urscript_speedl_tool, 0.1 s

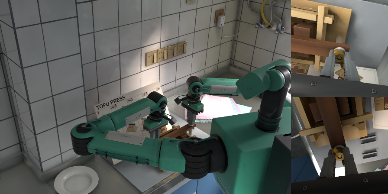R 243 904 1362, 0 100 0, -60 0 80, 16. L 55 903 1202, -1 100 0, -76 -1 -65, 16. Base. Camera 1048, 1 49 87, 100 -1 0

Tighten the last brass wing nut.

speedl(in_tool([0.000, 0.000, 0.000, 0.00, 0.00, 0.00]), a=5) # right
rq_move(255) # right
speedl(in_tool([0.000, 0.000, 0.000, 0.00, 0.00, 0.00]), a=5) # left
rq_move(255) # left
set_base([0.000, 0.000, 0.00])
